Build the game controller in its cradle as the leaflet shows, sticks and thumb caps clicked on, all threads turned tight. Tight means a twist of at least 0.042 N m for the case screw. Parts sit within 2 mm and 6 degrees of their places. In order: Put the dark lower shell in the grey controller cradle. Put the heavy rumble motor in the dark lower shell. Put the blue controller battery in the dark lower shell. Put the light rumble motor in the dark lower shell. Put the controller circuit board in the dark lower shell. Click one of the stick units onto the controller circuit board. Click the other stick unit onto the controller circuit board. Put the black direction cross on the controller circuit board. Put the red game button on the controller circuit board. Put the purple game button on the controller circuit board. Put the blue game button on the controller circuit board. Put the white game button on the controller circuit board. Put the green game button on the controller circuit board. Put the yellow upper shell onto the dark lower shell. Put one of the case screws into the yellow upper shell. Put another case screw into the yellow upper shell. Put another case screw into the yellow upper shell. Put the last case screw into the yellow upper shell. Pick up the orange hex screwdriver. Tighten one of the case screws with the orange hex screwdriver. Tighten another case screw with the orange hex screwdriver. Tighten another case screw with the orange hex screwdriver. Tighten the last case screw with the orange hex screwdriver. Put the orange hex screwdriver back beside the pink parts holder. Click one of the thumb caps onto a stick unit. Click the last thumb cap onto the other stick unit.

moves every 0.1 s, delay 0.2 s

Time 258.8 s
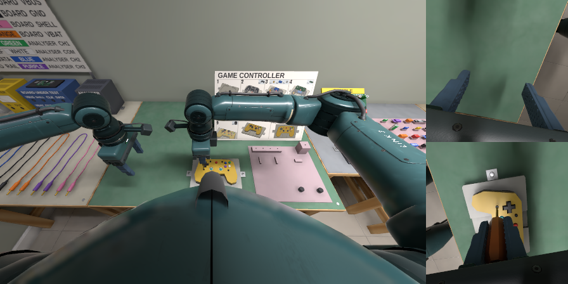C551 R491606317498600499481501598019e567554316 L435606312500600500500500400075e373546270 E500552

R500500500500443500500
R500500500501442500500
R500500500501442500500
R500500499500442500500
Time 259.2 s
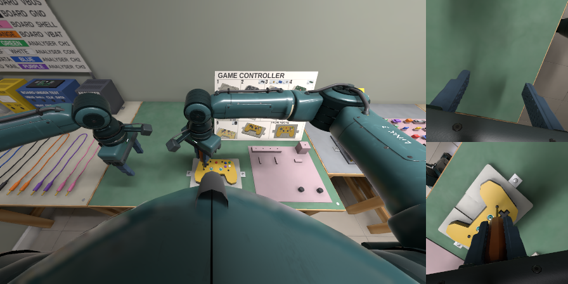C551 R491606317499600498413500550019e566550316 L435606312500600500500500400075e373546270 E500552

R500499500500443500500e500493501
R500500500500443500500
R500500500500442500500
R500500500500446500500
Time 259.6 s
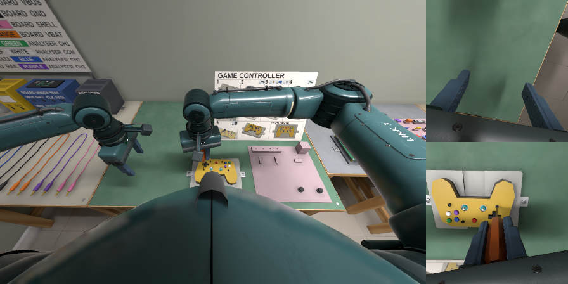C551 R491606317500600498406500465019e566548317 L435606312500600500500500400075e373546270 E500552

R500499500500467501500
R500500500500488501500
hold
R500500500
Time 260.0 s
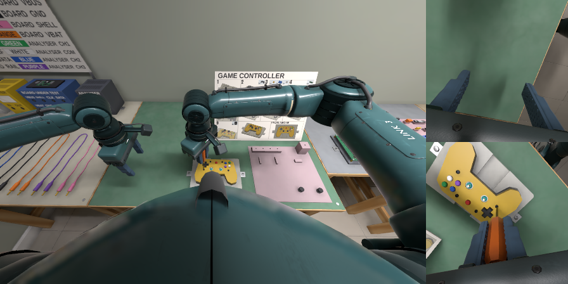C551 R491607317501600498444499417019e565547317 L435606312500600500500500400075e373546270 E500552

hold
R500502500
R500504500
R500505500
R500504500500504500500
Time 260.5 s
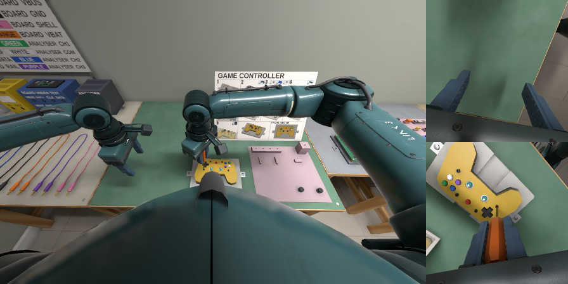C551 R491607317501600498445499417019e565547317 L435606312500600500500500400075e373546270 E500552

R500503500500525500500e500500500
R500502500500547500500
R500502500500557500500
R500502500500559500500
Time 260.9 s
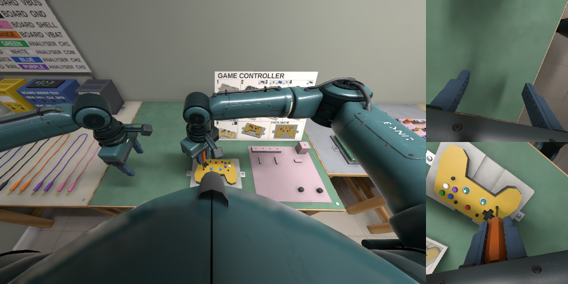C551 R491608317500600498425499433019e565547317 L435606312500600500500500400075e373546270 E500552

R500502500499560500500e501506499
R500502500499560500500
R500502500499560500500
R500502500500560500500
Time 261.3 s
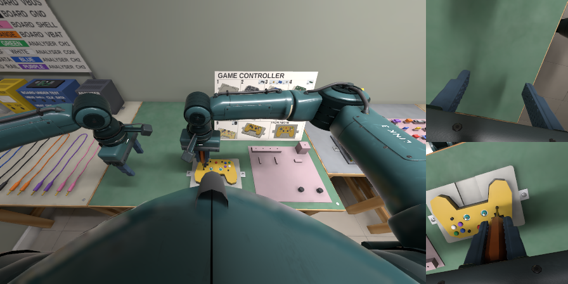C551 R491608317499600498404500527019e566550316 L435606312500600500500500400075e373546270 E500552

R500502500500560500500
R500502500499560500500e502508498
R500502501499560500500
R500502500499560500500
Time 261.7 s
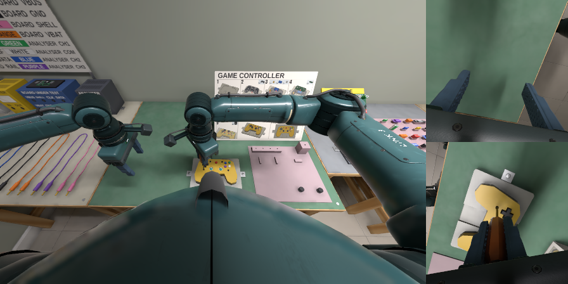C551 R491608317499600499450500587019e566553316 L435606312500600500500500400075e373546270 E500552

R500502500500560500500
R500502500500560500500e500508498
R500502500500560500500
R500502500500560500500
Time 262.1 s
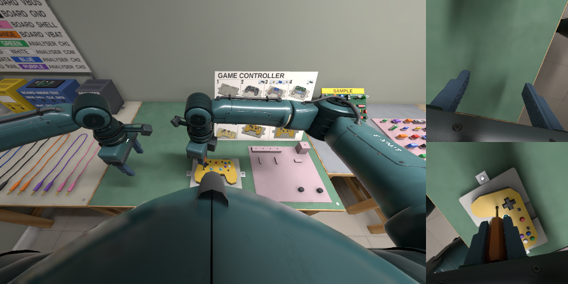C551 R491608317499600500537501593019e566557315 L435606312500600500500500400075e373546270 E500552

R501502500500559501500
R501502500499559501500e499512496
R500502501499560500500
R500502500499560500500
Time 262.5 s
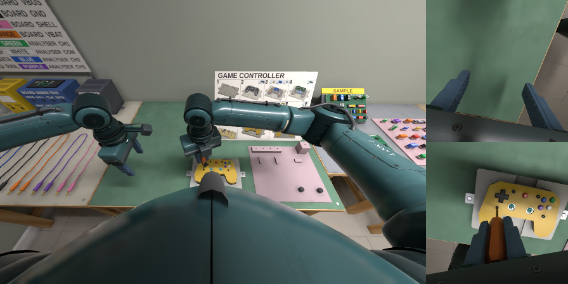C551 R491608317499600501596501530019e566561314 L435606312500600500500500400075e373546270 E500552

R500502500500560500500e498506498
R500502500500560500500e500498501
R500502500500560500500
R501502500500556500500
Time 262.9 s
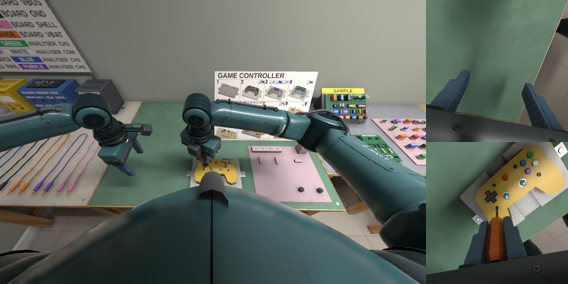C551 R491608317500600501583500444019e564565313 L435606312500600500500500400075e373546270 E500552

R501502500500535500500
hold
R500499500500495500500
R500496500500487500500
